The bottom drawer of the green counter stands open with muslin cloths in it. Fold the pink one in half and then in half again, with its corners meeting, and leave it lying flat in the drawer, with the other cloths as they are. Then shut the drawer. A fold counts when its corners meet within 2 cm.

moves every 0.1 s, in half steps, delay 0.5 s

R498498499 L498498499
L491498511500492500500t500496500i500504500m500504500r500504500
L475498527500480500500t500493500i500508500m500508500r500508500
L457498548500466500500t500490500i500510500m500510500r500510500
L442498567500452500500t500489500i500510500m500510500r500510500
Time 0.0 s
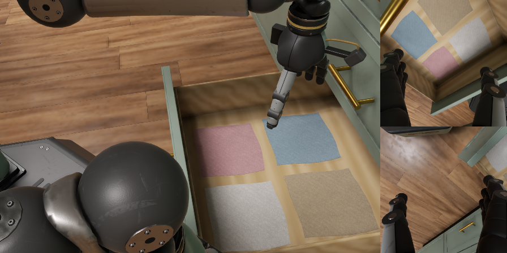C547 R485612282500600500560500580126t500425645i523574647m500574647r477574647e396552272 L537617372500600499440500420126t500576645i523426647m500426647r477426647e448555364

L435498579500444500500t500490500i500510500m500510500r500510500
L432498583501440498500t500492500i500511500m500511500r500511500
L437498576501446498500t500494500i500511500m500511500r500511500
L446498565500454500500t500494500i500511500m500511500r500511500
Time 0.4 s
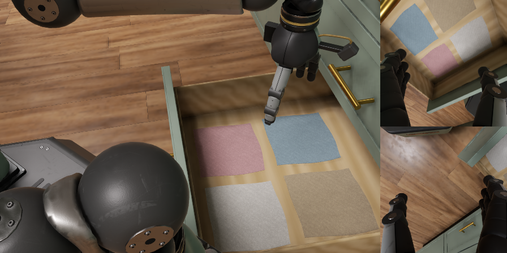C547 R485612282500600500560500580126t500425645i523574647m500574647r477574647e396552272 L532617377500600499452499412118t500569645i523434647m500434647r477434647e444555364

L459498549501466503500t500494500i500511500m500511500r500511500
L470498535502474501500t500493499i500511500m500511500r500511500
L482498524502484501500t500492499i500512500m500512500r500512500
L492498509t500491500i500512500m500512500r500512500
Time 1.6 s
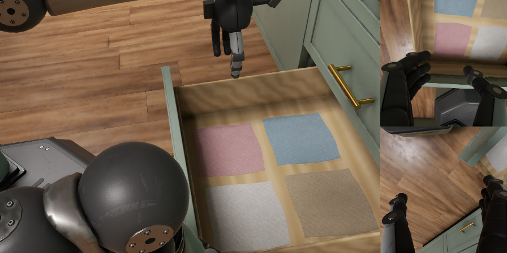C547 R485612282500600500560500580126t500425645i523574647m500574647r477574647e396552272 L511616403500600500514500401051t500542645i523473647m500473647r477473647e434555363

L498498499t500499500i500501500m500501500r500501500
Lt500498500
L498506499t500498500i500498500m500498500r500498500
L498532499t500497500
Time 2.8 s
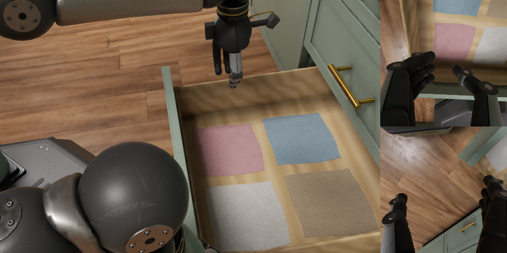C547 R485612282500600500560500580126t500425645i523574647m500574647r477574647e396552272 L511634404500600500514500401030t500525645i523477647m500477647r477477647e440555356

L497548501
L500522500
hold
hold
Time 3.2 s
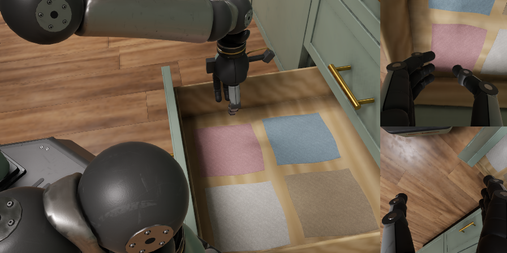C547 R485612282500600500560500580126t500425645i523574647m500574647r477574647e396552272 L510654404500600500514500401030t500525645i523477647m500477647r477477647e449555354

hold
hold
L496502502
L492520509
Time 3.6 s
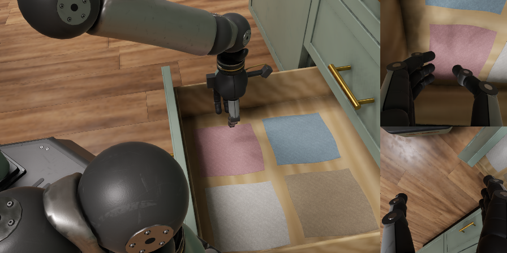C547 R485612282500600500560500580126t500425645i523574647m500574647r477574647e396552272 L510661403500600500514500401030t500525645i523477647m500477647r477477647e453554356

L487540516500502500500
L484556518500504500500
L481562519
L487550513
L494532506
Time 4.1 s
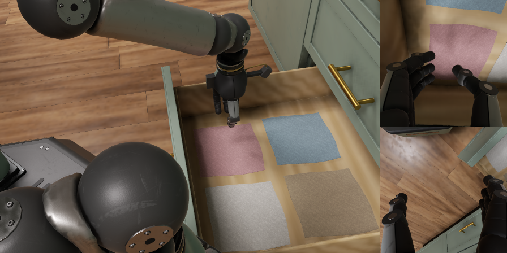C547 R485612282500600500560500580126t500425645i523574647m500574647r477574647e396552272 L509663404500600500514500401030t500525645i523477647m500477647r477477647e453554357

L497520501
L497512501
L500504500
L498504499
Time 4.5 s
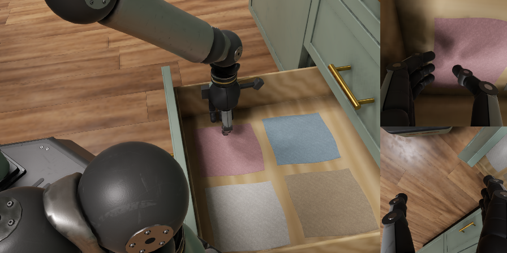C547 R485612282500600500560500580126t500425645i523574647m500574647r477574647e396552272 L506675408500600500512500401030t500525645i523477647m500477647r477477647e459554365

hold
hold
Lt500497500i500505500m500505500r500503500
Li500508500m500508500
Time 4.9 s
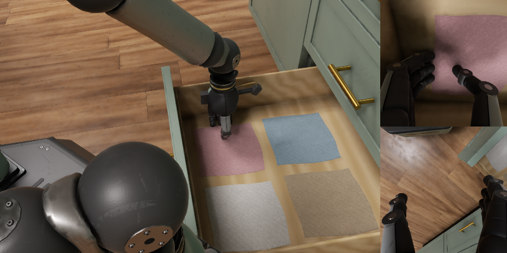C547 R485612282500600501560500580126t500425645i523574647m500574647r477574647e396552272 L507678408500600500512500401030t500524645i523477646m500477646r477477646e462553368

Li500509500m500509500
Li500508500m500508500
Li500504500m500505500
Li500499501m500499501
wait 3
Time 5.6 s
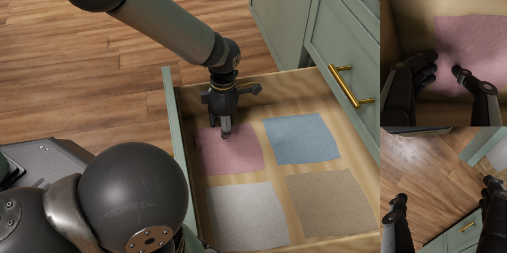C547 R485612282500600500560500580126t500425645i523574647m500574647r477574647e396552272 L507678408500600500512500401021t500523644i523484646m500484647r477480646e462553369

Lt500494501i500499500m500499500r500505501
hold
Li500498500m500498500
Lt500494500i500499500m500499500
Lt500493500
Lt500493500i500501500m500501500
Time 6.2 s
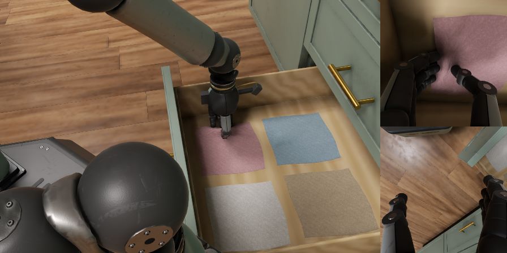C547 R485612282500600500560500580126t500425645i523574647m500574647r477574647e396552272 L507678408500600500512500401018t500522644i523486647m500486647r477480646e462553368

Lt500497500
Lt500502500
Lt500504500
Lt500505500
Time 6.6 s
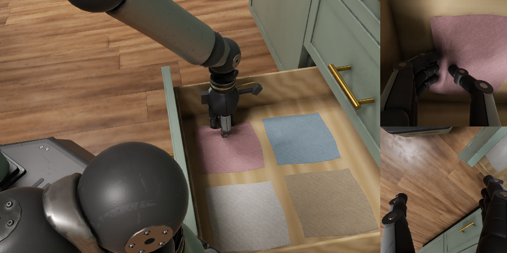C547 R485612282500600500560500580126t500425645i523574647m500574647r477574647e396552272 L507678408500600500512500401014t500516645i523485647m500485647r477485647e462553369

hold
Li500499500m500499500
Li500498501
Lt500488497r500502500
Lt500486496i500504500m500514494
Li500507501m500515494
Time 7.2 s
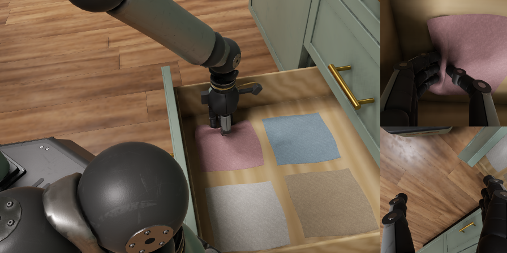C547 R485612282500600500560500580126t500425645i523574647m500574647r477574647e396552272 L507678408500600500512500401011t500515644i523486646m500486646r477486646e462553369

Lt500493498i500507501m500514494
Li500507501m500513495
Li500506500m500512495
Li500503499
Li500499499
Li500494499m500511495
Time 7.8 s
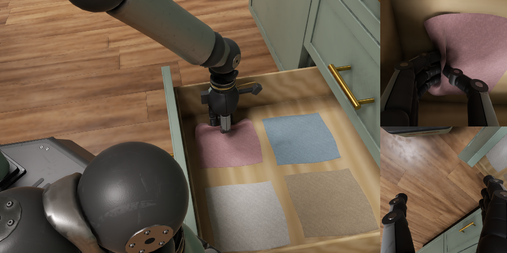C547 R485612282500600500560500580126t500425645i523574647m500574647r477574647e396552272 L507678409500600501512501401000t500506642i523489647m500489645r477488646e462553369

Li500493499r500501501
Li500493499r500502501
Li500497501r500503502
Li500500501r500504501
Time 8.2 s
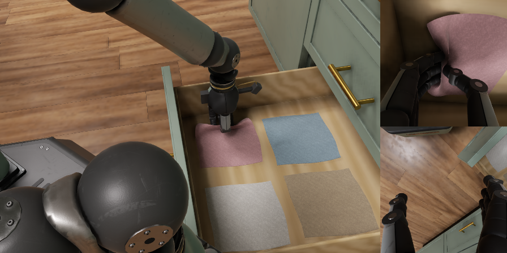C547 R485612282500600500560500580126t500425645i523574647m500574647r477574647e396552272 L507678408501600501512501401000t500506643i523493647m500490645r477488646e462553369

Li500502501r500504501
hold
L495502492498502499500r500503500
L497494491r500502499
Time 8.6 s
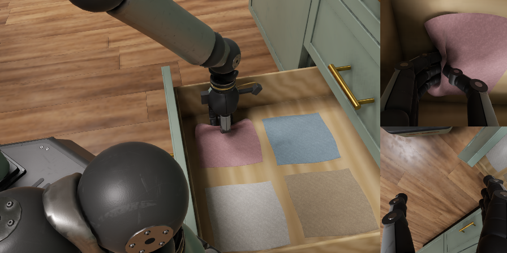C547 R485612282500600500560500580126t500425645i523574647m500574647r477574647e396552272 L507678408500600501512501401000t500506643i523487645m500490645r477488646e462553369

L498484489501502498500r500500498
L501472484503502499500r500498499
L502468475504502500500r500497500
L503474469504502500500
L503484466
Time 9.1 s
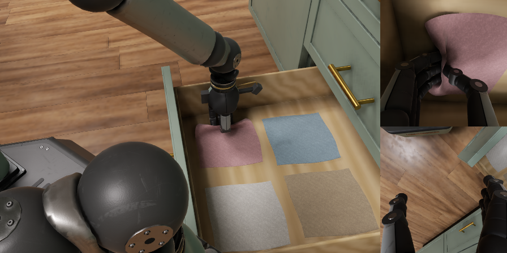C547 R485612282500600500560500580126t500425645i523574647m500574647r477574647e396552272 L507678408500600500511500401000t500506643i523488646m500490645r477491647e461553368

L501492479503500499500
hold
hold
hold
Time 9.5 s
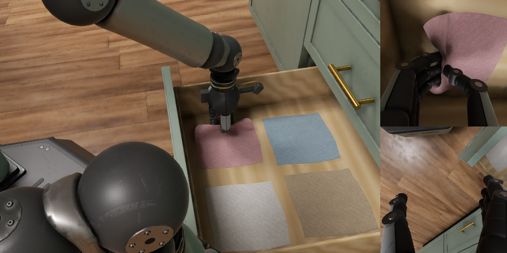C547 R485612282500600500560500580126t500425645i523574647m500574647r477574647e396552272 L507673404500600503509503400000t500506643i523488646m500490645r477490646e455554359

hold
hold
L499498497
L501500484503498499500
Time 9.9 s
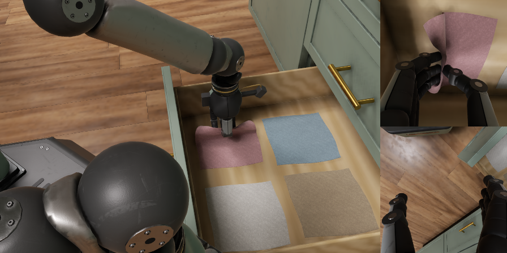C547 R485612282500600500560500580126t500425645i523574647m500574647r477574647e396552272 L507671400500600504509504401000t500506643i523488646m500490645r477489646e454554357

L503502469503496499500
L503506462503496499500
L504510464503496499500
L503514466
L502512475
L502510482
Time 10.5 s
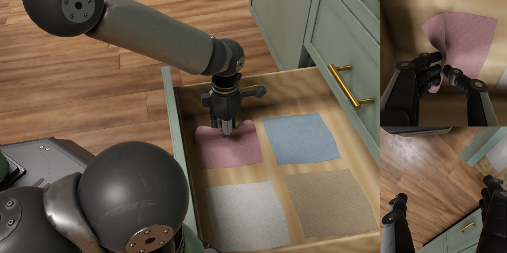C547 R485612282500600500560500580126t500425645i523574647m500574647r477574647e396552272 L507672398500600505510505401000t500506643i523488646m500490645r477489646e454554355

L500508488497500501500
L500504493
hold
hold
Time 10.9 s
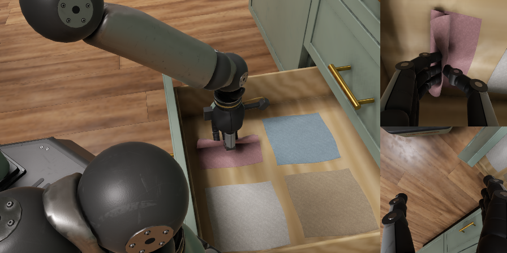C547 R485612282500600500560500580126t500425645i523574647m500574647r477574647e396552272 L508674391499600506512507401000t500506643i523488646m500490645r477489646e455554353

hold
Lt500511502i500497500m500495501r500496500
Lt500517503i500494501m500491502r500493501
Lt500523502i500491500m500485502r500490500
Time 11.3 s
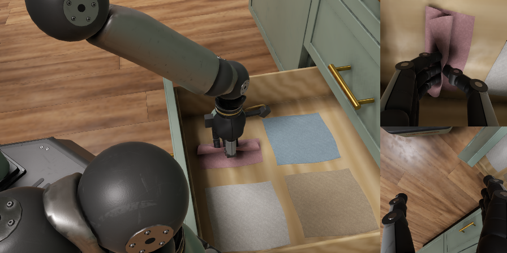C547 R485612282500600500560500580126t500425645i523574647m500574647r477574647e396552272 L508676388499600505512505401000t500506643i523488646m500490645r477489646e456554353

Lt500517501i500489500m500487501r500489500
Lt500512500i500488500m500489500r500488500
Lt500509500i500488500m500490500r500488500
Lt500510500i500488500m500489500r500488500
Lt500511500i500488500m500488500r500488500
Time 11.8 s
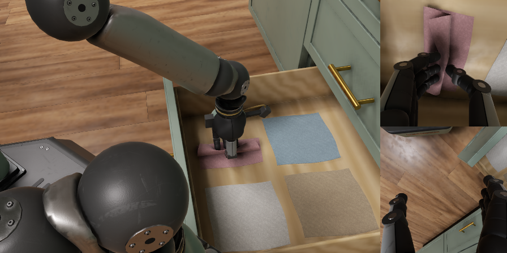C547 R485612282500600500560500580126t500425645i523574647m500574647r477574647e396552272 L508676388499600505512505401019t500519645i523483647m500482647r477483647e456554353

Lt500512500i500488500m500488500r500488500
Lt500512500i500488500m500488500r500488500
Lt500509500i500491500
hold
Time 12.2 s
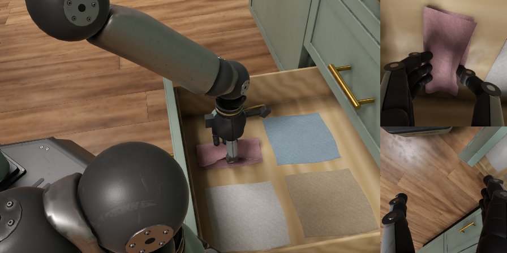C547 R485612282500600500560500580126t500425645i523574647m500574647r477574647e396552272 L508676388499600505512505401042t500531645i523472647m500471647r477471647e456554353

hold
hold
Lr500499500
hold
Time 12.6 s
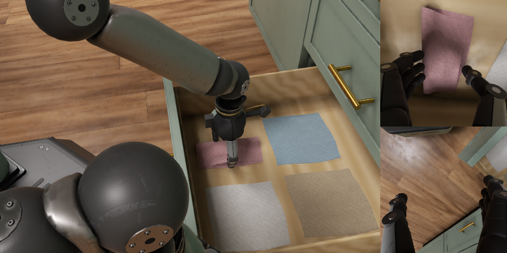C547 R485612282500600500560500580126t500425645i523574647m500574647r477574647e396552272 L508676388499600505512505401071t500545645i523456647m500456647r477456647e456554353

L499494502
L500484504498500499500
L500472504494492498500
L500464504492480497500
L500464504494464498500
L500470500497448498500e505496474
L501478498498440499500
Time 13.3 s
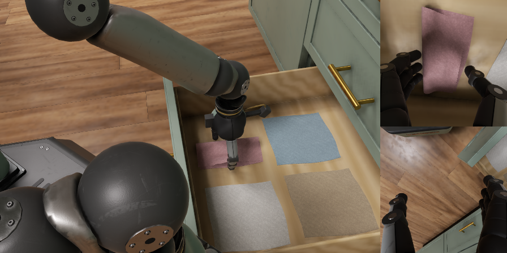C547 R485612282500600500560500580126t500425645i523574647m500574647r477574647e396552272 L508675389499600505512505401075t500547645i523454647m500454647r477454647e455554352

L501482498500438500500
L502484497500436500500
L502486494500436500500
L502486494500438500500
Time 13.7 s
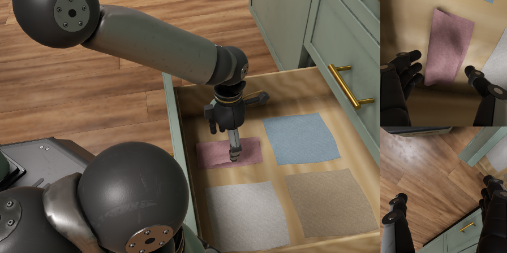C547 R485612282500600500560500580126t500425645i523574647m500574647r477574647e396552272 L508668390500600501532500405075t500547645i523454647m500454647r477454647e454553347

L502486497500438500500
L502486497500438500500
L502486497500436500500
L500488496500442500500
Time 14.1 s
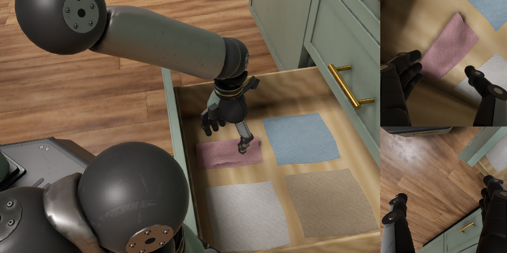C547 R485612282500600500560500580126t500425645i523574647m500574647r477574647e396552272 L508665389500600500572500431075t500547645i523454647m500454647r477454647e460551341

L501488498500450500500
L499490497500462500500
L501492498500472500500
L501494498500482500500
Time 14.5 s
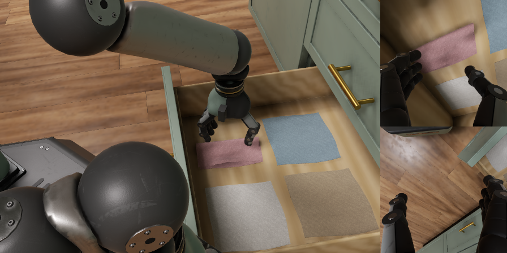C547 R485612282500600500560500580126t500425645i523574647m500574647r477574647e396552272 L508662388500600500596500472075t500547645i523454647m500454647r477454647e467547336

L500496500500492500500
hold
hold
L499514509
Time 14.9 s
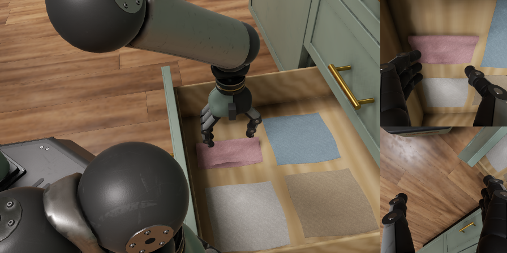C547 R485612282500600500560500580126t500425645i523574647m500574647r477574647e396552272 L508661387500600500600500506075t500547645i523454647m500454647r477454647e472545334

L497530519500502500500
L494544527500504500500
L496552528500504500500
L496548524
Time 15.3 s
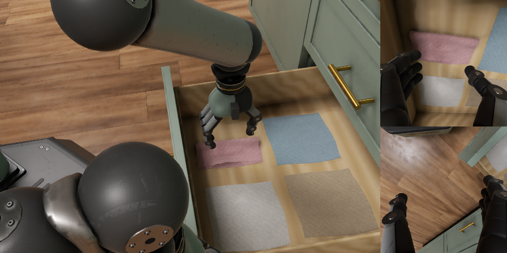C547 R485612282500600500560500580126t500425645i523574647m500574647r477574647e396552272 L508660387500600500599500512075t500547645i523454647m500454647r477454647e473544334

L496540517501502498500
L497530508
L498520503
L500512500
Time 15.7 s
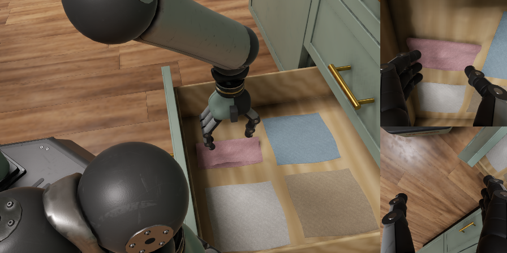C547 R485612282500600500560500580126t500425645i523574647m500574647r477574647e396552272 L508668391499600500599501511075t500547645i523454647m500454647r477454647e474547344

L499510502
L499506502
hold
hold
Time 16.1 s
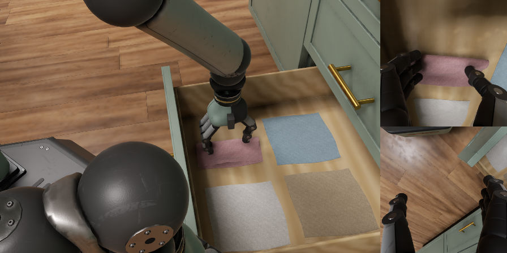C547 R485612282500600500560500580126t500425645i523574647m500574647r477574647e396552272 L508676394500600500600500510075t500547645i523454647m500454647r477454647e475548352

Lt500489500i500510500m500508500r500508500
Li500511500m500512500r500512500
hold
hold
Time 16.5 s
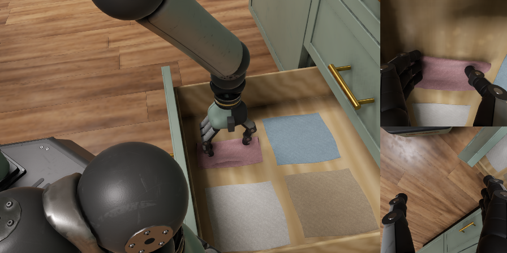C547 R485612282500600500560500580126t500425645i523574647m500574647r477574647e396552272 L508678394500600500600500510075t500547645i523454647m500454647r477454647e476548355

hold
hold
hold
hold
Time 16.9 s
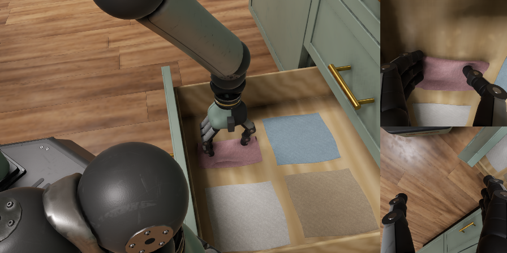C547 R485612282500600500560500580126t500425645i523574647m500574647r477574647e396552272 L508678394500600500600500510062t500540645i523462647m500460647r477460646e476548355

hold
Lt500489500i500511500m500511500r500511500
hold
hold
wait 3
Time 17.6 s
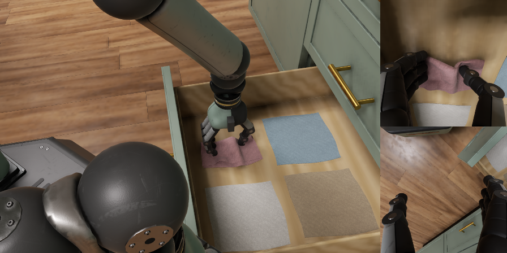C547 R485612282500600500560500580126t500425645i523574647m500574647r477574647e396552272 L508678394500600500600500510054t500536645i523465647m500464647r477464646e476548355

hold
hold
hold
Lt500491500i500508500m500509500r500509500
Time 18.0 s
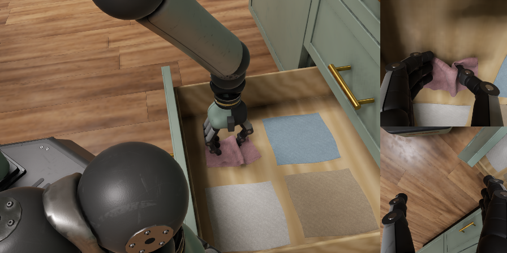C547 R485612282500600500560500580126t500425645i523574647m500574647r477574647e396552272 L508678395500600500600500510034t500527645i523476647m500475646r477474646e476548354

hold
hold
hold
hold
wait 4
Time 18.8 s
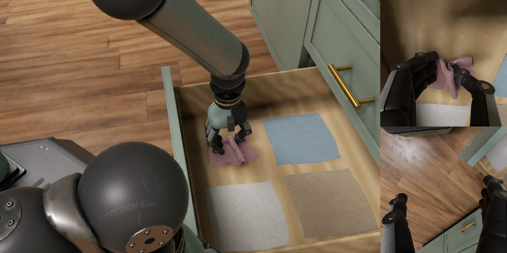C547 R485612282500600500560500580126t500425645i523574647m500574647r477574647e396552272 L508678395500600500600500510019t500519645i523483647m500483646r477482646e476548354

Lt500483495i500505500m500514495r500506500
hold
Lm500513496
L499500497i500505500m500510497
Li500506499
Lm500510496r500500501
hold
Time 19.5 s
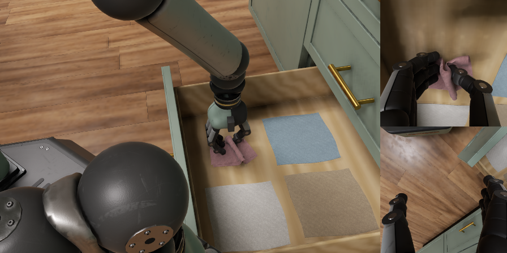C547 R485612282500600500560500580126t500425645i523574647m500574647r477574647e396552272 L508678394500600500600500510000t500509643i523486647m500491644r477487646e475548354

Li500498500
hold
Li500496501
hold
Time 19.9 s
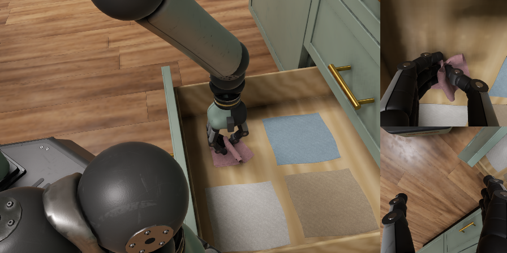C547 R485612282500600500560500580126t500425645i523574647m500574647r477574647e396552272 L508678394500600500600500510000t500508644i523492646m500491645r477489646e475548354

hold
L501486498
L501472498
L501458498
L506446499499500497500
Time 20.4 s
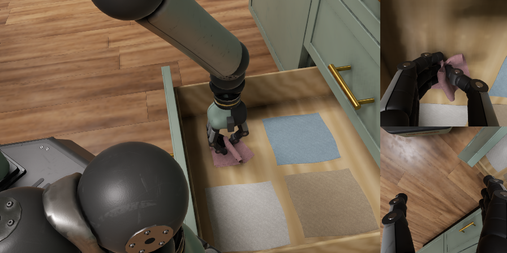C547 R485612282500600500560500580126t500425645i523574647m500574647r477574647e396552272 L508678394500600500600500510000t500508644i523489647m500491645r477489646e475548354

L512438500500500493500
L516440501501500487500
L531446501501500479500e488490452
L541458503501500472500
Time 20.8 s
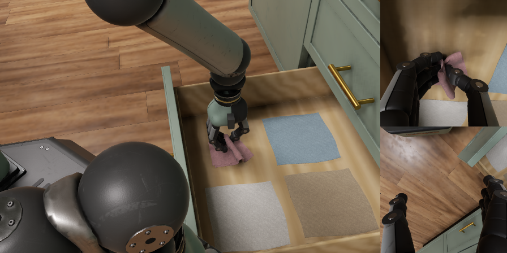C547 R485612282500600500560500580126t500425645i523574647m500574647r477574647e396552272 L508673394500600500600500510000t500508644i523489647m500491645r477489647e475548348

L544476505502500471500
L546494503501500472500
L540500504502500475500
L534500503503500481500
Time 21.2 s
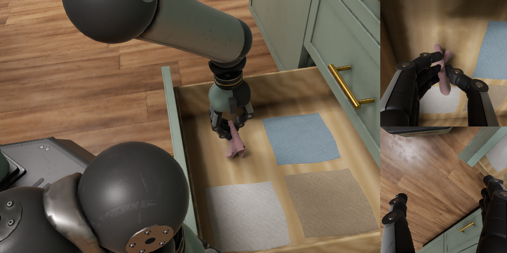C547 R485612282500600500560500580126t500425645i523574647m500574647r477574647e396552272 L512661394510600501599490509000t500509644i523489647m500491645r477489647e473545337

L519498500502500489500
L504498500500500496500
L499498502
hold
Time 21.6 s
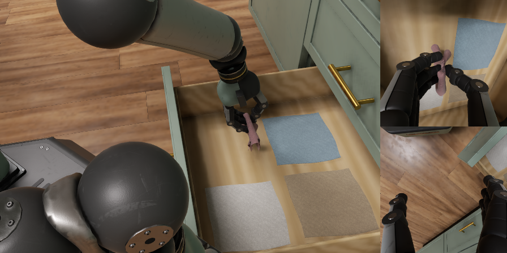C547 R485612282500600500560500580126t500425645i523574647m500574647r477574647e396552272 L522658396529596502595471509000t500509644i523489647m500491645r477489647e475544334

hold
hold
hold
hold
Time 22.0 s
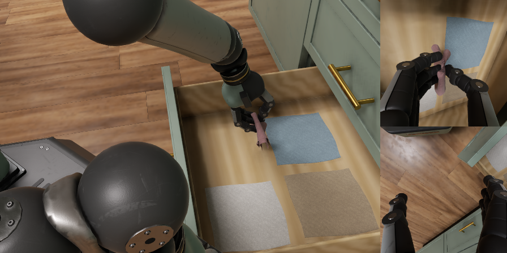C547 R485612282500600500560500580126t500425645i523574647m500574647r477574647e396552272 L524658396534594503594466509000t500509644i523489647m500491645r477489647e476543334

hold
hold
L491510499
L484524499
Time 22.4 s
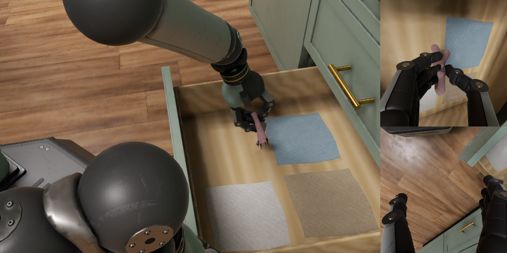C547 R485612282500600500560500580126t500425645i523574647m500574647r477574647e396552272 L524658396534594503594466509000t500509644i523489647m500491645r477489647e476543334

L477534499
L472538496
L466534494
L460532496
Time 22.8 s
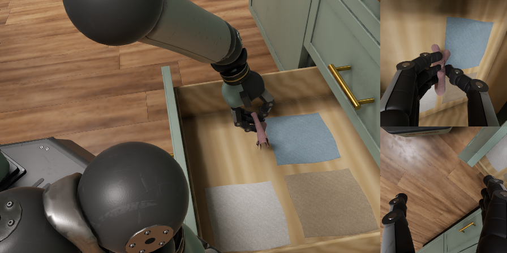C547 R485612282500600500560500580126t500425645i523574647m500574647r477574647e396552272 L524659396534594503594466509000t500509644i523489647m500491645r477489647e475544335

L460528496
L459526497499500502500
L464520496
L469516497501500503500
